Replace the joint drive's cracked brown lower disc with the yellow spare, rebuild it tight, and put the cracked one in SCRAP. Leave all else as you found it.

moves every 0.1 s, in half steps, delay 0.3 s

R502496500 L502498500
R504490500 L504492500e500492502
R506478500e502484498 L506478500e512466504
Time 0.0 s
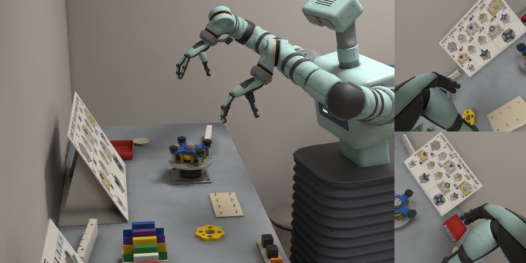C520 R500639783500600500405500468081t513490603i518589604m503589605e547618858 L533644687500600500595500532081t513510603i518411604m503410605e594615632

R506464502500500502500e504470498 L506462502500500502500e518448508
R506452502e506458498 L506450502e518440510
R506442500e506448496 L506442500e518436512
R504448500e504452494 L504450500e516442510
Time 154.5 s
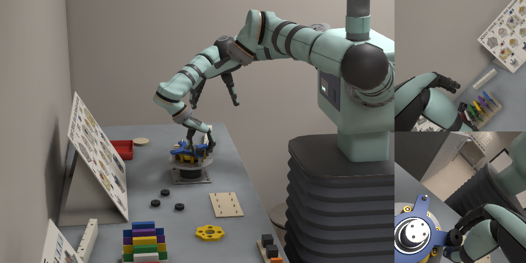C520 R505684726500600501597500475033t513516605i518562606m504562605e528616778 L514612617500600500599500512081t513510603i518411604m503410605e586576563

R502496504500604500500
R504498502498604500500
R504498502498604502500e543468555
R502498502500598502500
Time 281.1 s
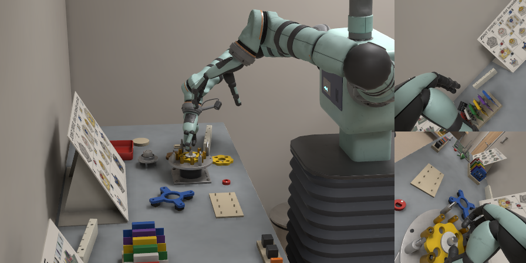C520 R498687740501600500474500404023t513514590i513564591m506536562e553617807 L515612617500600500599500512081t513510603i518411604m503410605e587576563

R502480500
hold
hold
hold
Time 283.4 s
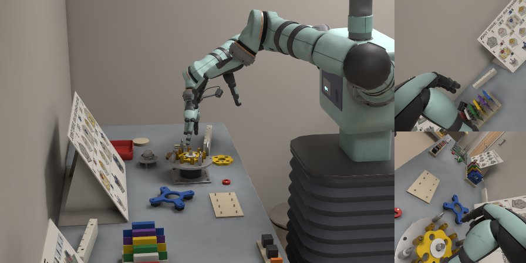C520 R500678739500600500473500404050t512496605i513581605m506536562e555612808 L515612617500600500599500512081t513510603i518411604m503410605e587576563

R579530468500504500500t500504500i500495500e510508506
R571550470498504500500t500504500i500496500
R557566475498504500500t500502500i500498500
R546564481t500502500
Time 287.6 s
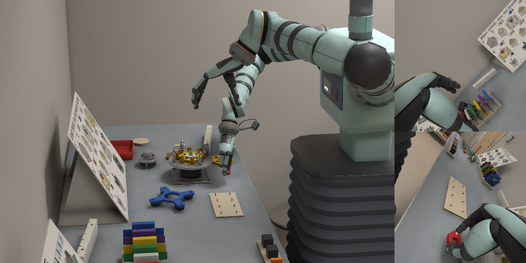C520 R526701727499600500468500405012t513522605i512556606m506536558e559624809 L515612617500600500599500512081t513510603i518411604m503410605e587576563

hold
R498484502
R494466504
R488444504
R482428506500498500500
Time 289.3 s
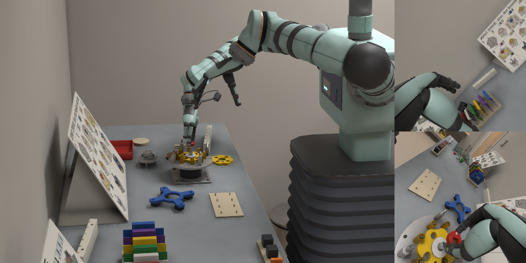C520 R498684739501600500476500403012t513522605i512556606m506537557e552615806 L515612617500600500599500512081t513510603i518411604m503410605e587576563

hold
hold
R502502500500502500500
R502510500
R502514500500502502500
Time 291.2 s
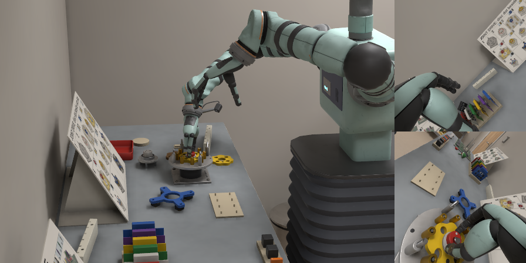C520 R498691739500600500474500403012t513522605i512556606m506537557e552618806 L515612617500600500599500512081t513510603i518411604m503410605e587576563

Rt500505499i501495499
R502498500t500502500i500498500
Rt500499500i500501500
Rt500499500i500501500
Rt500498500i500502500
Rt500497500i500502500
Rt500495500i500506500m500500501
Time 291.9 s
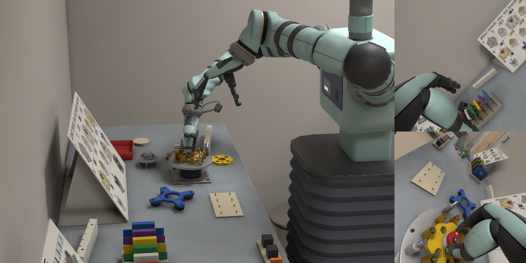C520 R498691739500600500474500403014t513521605i512558606m506537557e552619806 L515612617500600500599500512081t513510603i518411604m503410605e587576563

Rt500492499i500508499m500499503
Rt500495499i500506499m500499504
Ri500502500m499500504
hold
Ri500499500
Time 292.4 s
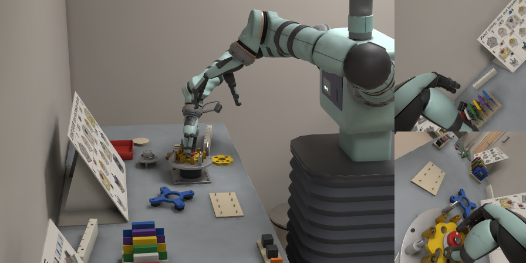C520 R498691739500600500474500403023t513515605i512564606m506537559e552619806 L515612617500600500599500512081t513510603i518411604m503410605e587576563

Rm500500501
hold
R502494500
R502484500
R502474500
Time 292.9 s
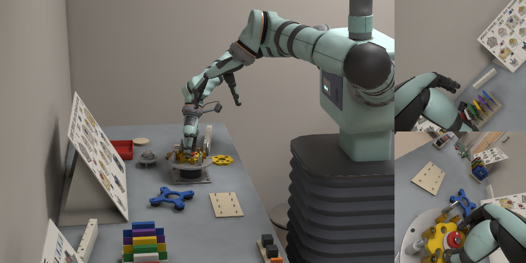C520 R498691739500600500474500403025t512513604i513565606m505537562e552619806 L515612617500600500599500512081t513510603i518411604m503410605e587576563

R502460502
R502450500
R502456498
R502470500
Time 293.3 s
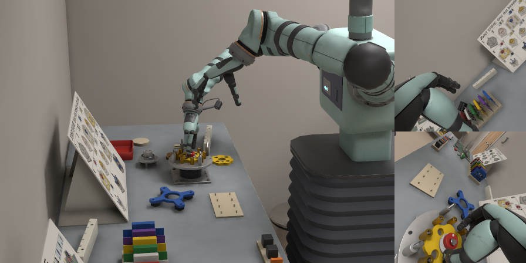C520 R498686739499600501474500403025t512513604i513565606m505537562e553616807 L515612617500600500599500512081t513510603i518411604m503410605e587576563

R502484500
hold
hold
R506490506t500498501i500503500
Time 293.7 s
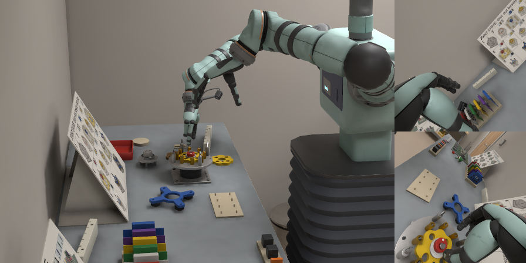C520 R498680739499600500474500403025t512513604i513565606m505537562e553612807 L515612617500600500599500512081t513510603i518411604m503410605e587576563

R514482516t500492501i500508500
R529486533500502500500t500487501i500513500
R541494551500504500500t500484500i500516500
R552496567500504498500t500485499i500515499
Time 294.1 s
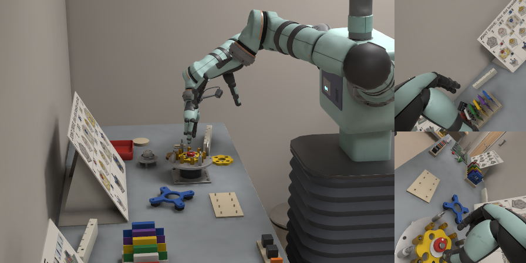C520 R499678740499600500474500403029t512510605i512568606m505537562e555611809 L515612617500600500599500512081t513510603i518411604m503410605e587576563

R560500577500504498500
R562506579500506500500
R560518575
R547544561500502498500t500499500
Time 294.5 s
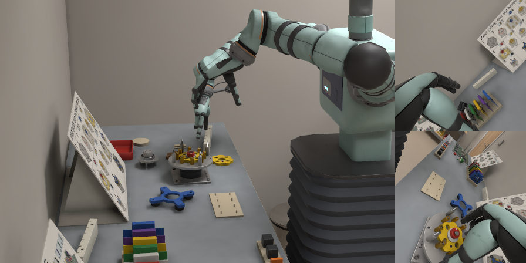C520 R510678754500600500471500404056t512493604i512586605m505537562e568604816 L515612617500600500599500512081t513510603i518411604m503410605e587576563

R535568547500502498500e510512504
R525572531500502500500e502526504
R517562522e502536502
R514544514e498528500
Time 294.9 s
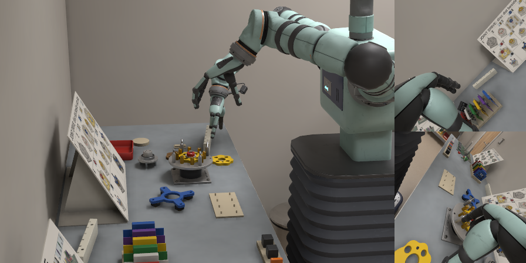C520 R521688768500600500468500405059t512491604i512587604m505537562e576600819 L515612617499600500599500512081t513510603i518411604m503410605e586576563

R510526508502502500500
R506510502
hold
hold
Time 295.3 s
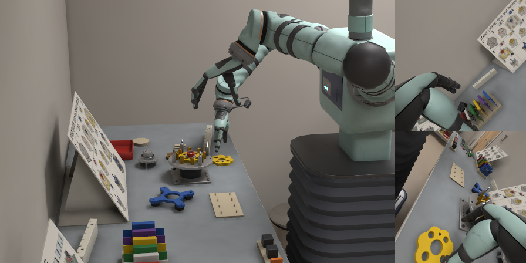C520 R523699771500600500467500406059t512491604i512587604m505537562e576606819 L515612617500600500599500512081t513510603i518411604m503410605e586576563

hold
hold
R502506500
R502516500
R502528500498500500500
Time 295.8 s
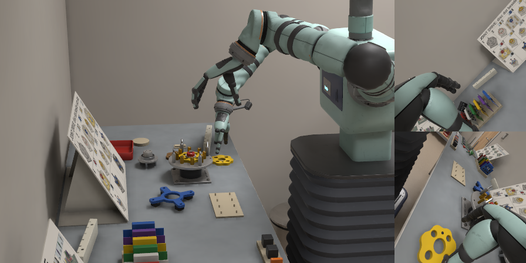C520 R523699771500600501467500406059t512491604i512587604m505537562e576606819 L515612617500600500599500512081t513510603i518411604m503410605e586576563

R502534500
R504530500
R502522500500502502500
R502516500
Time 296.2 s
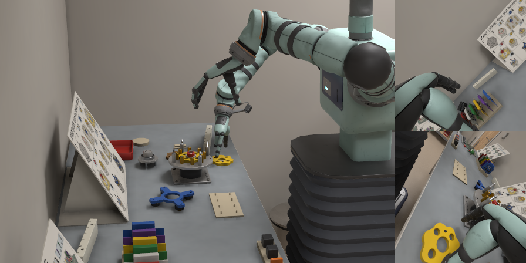C520 R523704771500600500467500406059t512491604i512587604m505537562e576612819 L515612617500600500599500512081t513510603i518411604m503410605e586576563

R502512500500500500500
R502506500
hold
hold
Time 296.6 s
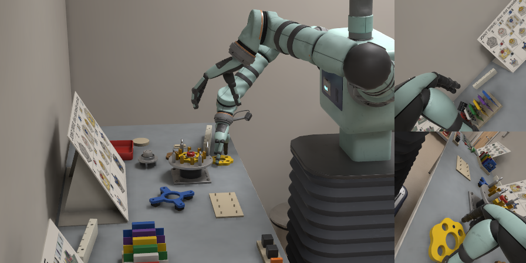C520 R523709771500600499466499406059t512491604i512587604m505537562e575616818 L515612617500600500599500512081t513510603i518411604m503410605e586576563

Rt500503501i500494501
Rt500505501i500492501
Ri500493501
Rt500505500i500495500
Rt500502501i500497501
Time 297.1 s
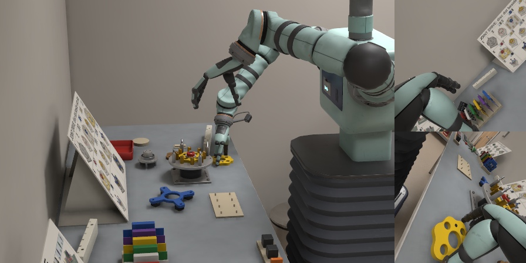C520 R523710771500600499466499406053t513494604i513582605m505537562e575616818 L515612617500600500599500512081t513510603i518411604m503410605e586576563

Rt500506501i500493501m500500498
Rt500508502i500491501m500500497
hold
Rt500508502m500500497
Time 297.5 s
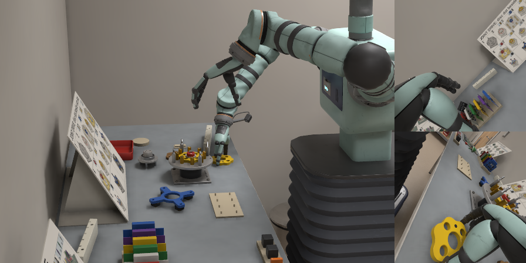C520 R523710772500600499466499406051t512495605i512580605m505537562e575616818 L515612617500600500599500512081t513510603i518411604m503410605e586576563

Ri501493501
Rm500500497
hold
R502492498
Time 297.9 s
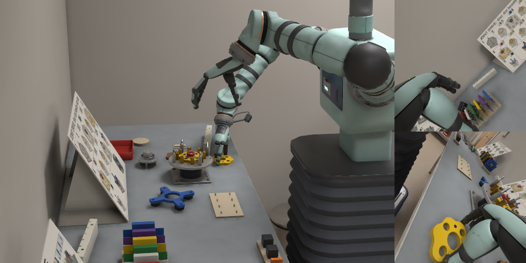C520 R523710771500600499466499406050t512495605i512579606m505537558e575616818 L515612617500600500599500512081t513510603i518411604m503410605e586576563

R502484498m500500498
R502468500
R502456500
R502458498m500501498
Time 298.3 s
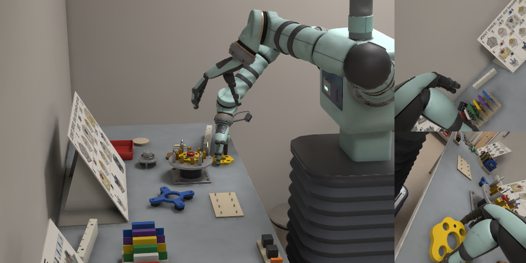C520 R523709771500600499466499406050t512495605i513579606m505537556e576615819 L515612617500600500599500512081t513510603i518411604m503410605e586576563

R502466498
R502480500
hold
hold
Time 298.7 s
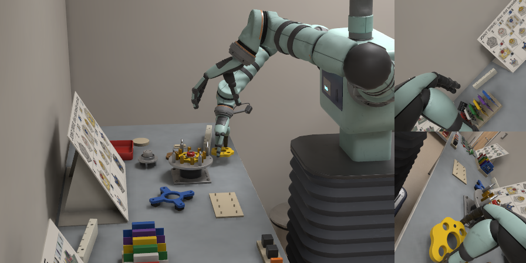C520 R524701771500600499466499406050t512496605i513579606m505538553e577608820 L515612617500600500599500512081t513510603i518411604m503410605e586576563

R498484496
R496468490
R492448484
R487430478
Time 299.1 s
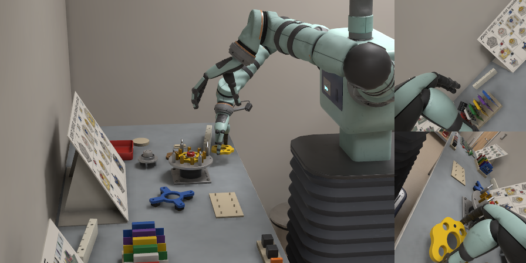C520 R523699771500600499466499406050t512496605i513579606m505538553e577607820 L515612617500600500599500512081t513510603i518411604m503410605e586576563

R479418468t501508501
R469418457
R457444439e460502485
R444474423
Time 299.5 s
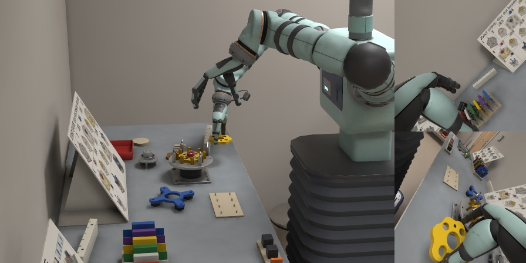C520 R519683765500600500466499406050t513496605i513579606m505538553e577600819 L515612617500600500599500512081t513510603i518411604m503410605e586576563

R438490417
R438496417
R446496425
R456500437
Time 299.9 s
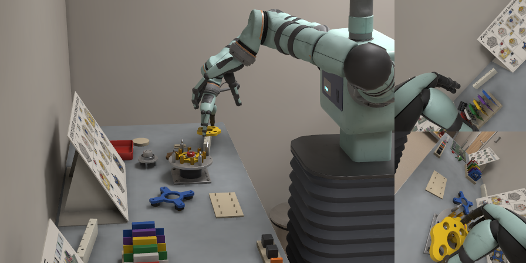C520 R506678749500600500466500406050t513496605i513579606m505538553e565604815 L515612617500600500599500512081t513510603i518411604m503410605e586576563

R475516461
R492534486
R502536500
R504528502
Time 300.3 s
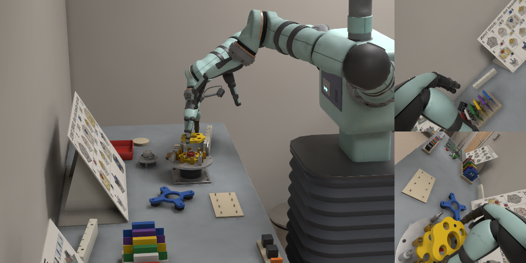C520 R497681738500600500466500406050t513496605i513579606m505538553e553611808 L515612617500600500599500512081t513510603i518411604m503410605e587576563

R502514500
hold
hold
hold
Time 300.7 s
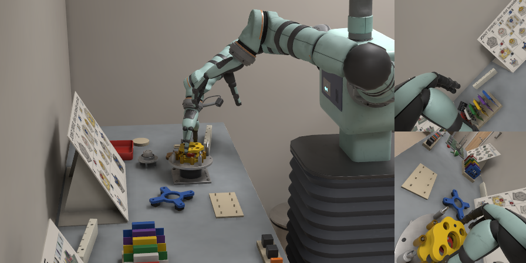C520 R497686738500600499466499406050t513496605i513579606m505538553e553615807 L515612617500600500599500512081t513510603i518411604m503410605e587576563

R502504502
R502510504
R502514502
R502516500
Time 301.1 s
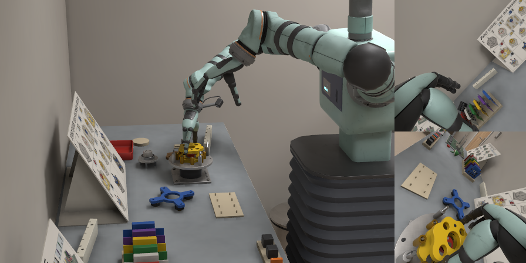C520 R497687738500600499466499406050t513496605i513579606m505538553e553616807 L515612617500600500599500512081t513510603i518411604m503410605e587576563

R502512500
R502508500
hold
hold
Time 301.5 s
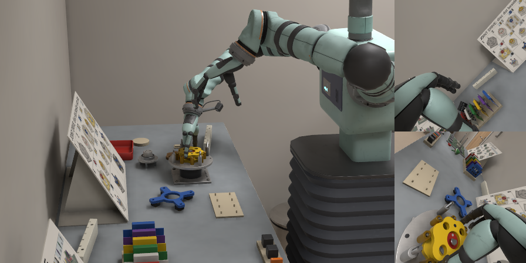C520 R497690738500600499466499406050t513496605i513579606m505538553e553618806 L515612617500600500599500512081t513510603i518411604m503410605e587576563

hold
Rt500504501i500496501
Rt500499500i500499500
Ri500501500
Rt500499500i500502500
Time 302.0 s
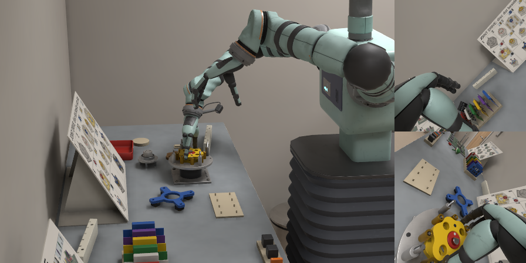C520 R497691738500600499466499406050t513496605i513580606m505538553e553618806 L515612617500600500599500512081t513510603i518411604m503410605e587576563

Rt500498500i500502500
Rt500498499i500502500
Rt500497499i500504499m500500501
Rt500499500i500504499m500499504
Rt500499500m500500505
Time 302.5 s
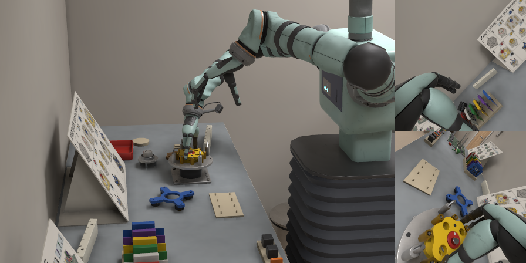C520 R497691738500600499466499406054t513493604i513583606m505538553e553618806 L515612617500600500599500512081t513510603i518411604m503410605e587576563

Rm500500505
Ri500501500m500500505
Rm500499504
hold
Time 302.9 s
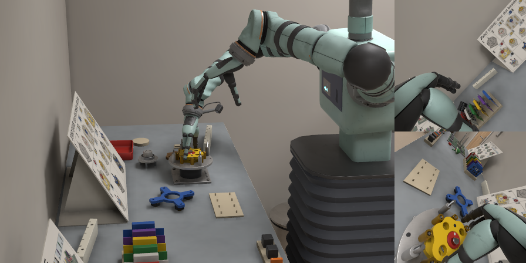C520 R497691738500600499466499406058t513491604i513586605m505537558e553618806 L515612617500600500599500512081t513510603i518411604m503410605e587576563

hold
R502490500m500500501
R502480500
R502466500
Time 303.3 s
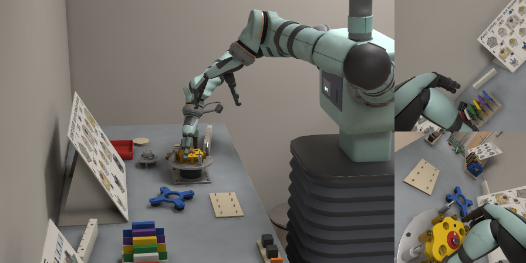C520 R497691738500600499466499406058t513492604i513587604m505536562e553618806 L515612617500600500599500512081t513510603i518411604m503410605e587576563

R502452500
R502452498502500500500
R504464500
R502478500
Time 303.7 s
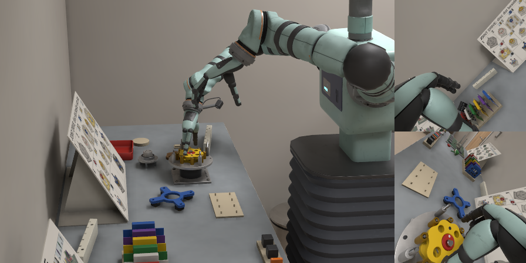C520 R497685738499600499466499406058t513492604i513587604m505536562e553614807 L515612617500600500599500512081t513510603i518411604m503410605e587576563

R502488500
hold
hold
hold
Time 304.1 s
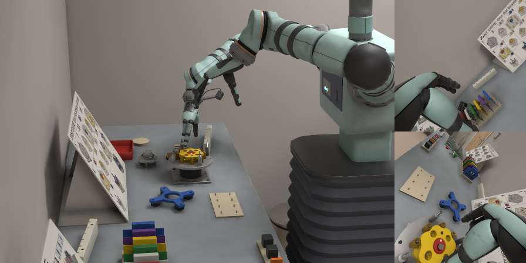C520 R497680738500600500466500406058t513492604i513587604m505536562e553611808 L515612617500600500599500512081t513510603i518411604m503410605e587576563

hold
Rt500499500i501501500m500501510
Ri503501500m499511528
Rt500498499i504502499m498535539
Ri504502499m499546531
Ri502501500m500537515
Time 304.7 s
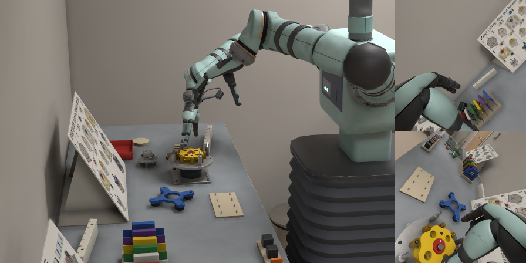C520 R497680738500600500466500406059t513491604i514588604m505537575e553611808 L515612617500600500599500512081t513510603i518411604m503410605e587576563

Rm500524502
hold
hold
hold
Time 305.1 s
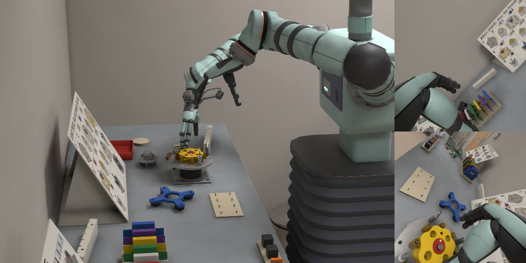C520 R497680738500600500466500406081t513489603i517588605m504584606e553611808 L515612617500600500599500512081t513510603i518411604m503410605e587576563

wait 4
R494490504500506500500t500509502i500497501m500497500e496488498
R482486512500514500500t500515502i500491501m500491500
R465490525500528500500t500516501i500488501m500488500
R447496535500542500500t500512500i500489500m500488500
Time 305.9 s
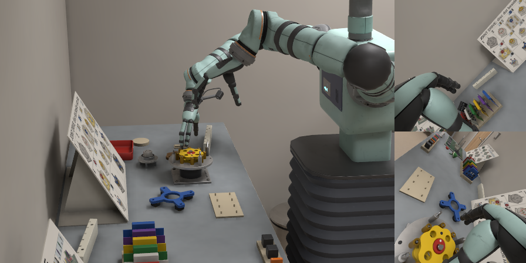C520 R497679738500600500466500406081t513490603i517589604m503590605e553610808 L515612617500600500599500512081t513510603i518411604m503410605e587576563

R431504546500554500500t500509500i500490500m500488500
R419514554500562502500i500491500m500490500
R417526556500564502500t500517498i500492500m500495500
R421534552500560502500t500501500i500500499
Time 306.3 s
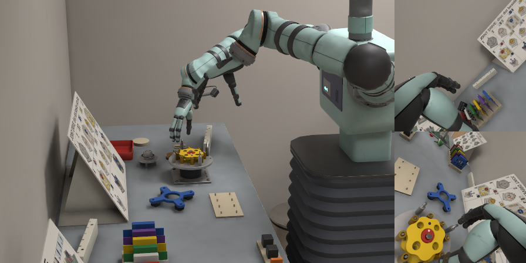C520 R487678745501600500443500418056t513507605i517575606m503576605e552609807 L515612617500600500599500512081t513510603i518411604m503410605e587576563

R431534546502554502500i501500500m500499500
R443526537502546502500
R463518527502532502500i500499500
R478510517502520502500m500499500
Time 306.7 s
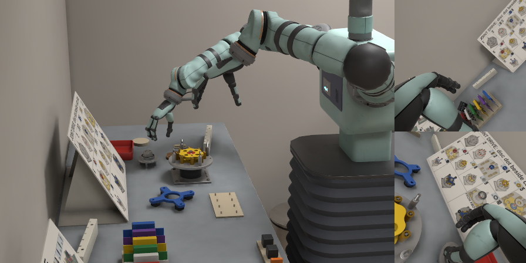C520 R468686758501600500410501456042t513514605i518568605m503569605e547613802 L515612617500600500599500512081t513510603i518411604m503410605e587576563

R490504508
R498498502500502502500
hold
hold
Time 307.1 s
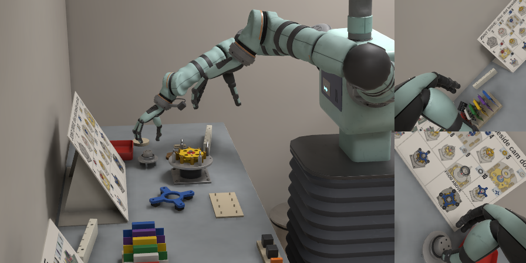C520 R462689762501600500404501471044t513511605i518567605m504568605e544616799 L515612617500600500599500512081t513510603i518411604m503410605e587576563

R502508498
R500518498
R500526500
R502534502
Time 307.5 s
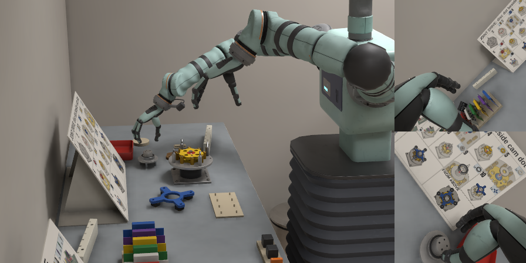C520 R462690762500600500404500471044t513511605i518567605m504568605e544616799 L515612617500600500599500512081t513510603i518411604m503410605e587576563

R502530502
R502522500
R502518498
R502512500
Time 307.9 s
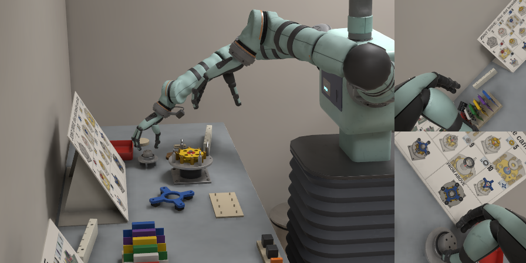C520 R461697762500600500404500471044t513511605i518567605m504568605e544621797 L515612617500600500599500512081t513510603i518411604m503410605e587576563

R502506500
hold
hold
hold
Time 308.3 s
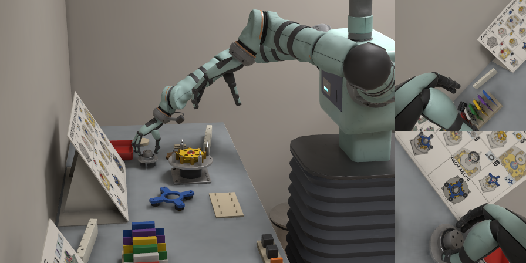C520 R461701762500600500404500471044t513511605i518567605m504568605e543623796 L515612617500600500599500512081t513510603i518411604m503410605e587576563

hold
hold
R502494500
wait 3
Rt500506500i500494500m500494500
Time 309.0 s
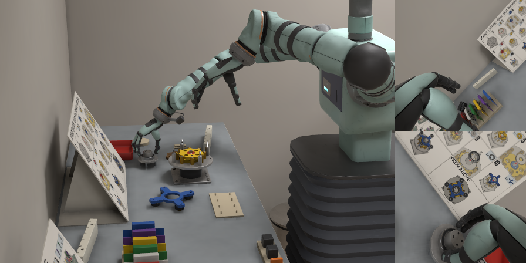C520 R461700762500600500404500471044t513511605i518567605m504568605e543623796 L515612617500600500599500512081t513510603i518411604m503410605e587576563

Rt500511500i500489500m500489500
Rt500502500i500498500m500499500
Rt500506499i500496499m500498499
Rt500503500i500496500m500495500
Rt500504500m500495500
Rt500498500i500499500m500495500
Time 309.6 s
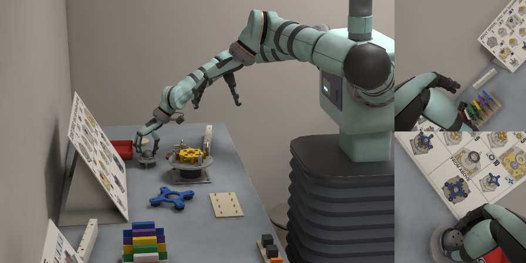C520 R461700762500600500404500471031t513518605i518561605m503562605e543623796 L515612617500600500599500512081t513510603i518411604m503410605e587576563

Rt500504499i500498499m500500499
Rt500510498i500495499m500499499
Rt501515496i500493498m500498499
Ri500493498m500497499
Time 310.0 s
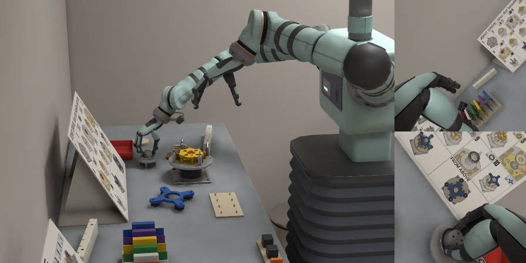C520 R461700762500600500404500471027t513518605i518558605m503557605e543623796 L515612617500600500599500512081t513510603i518411604m503410605e587576563

Rt501513497i499491498m500495499
hold
hold
hold
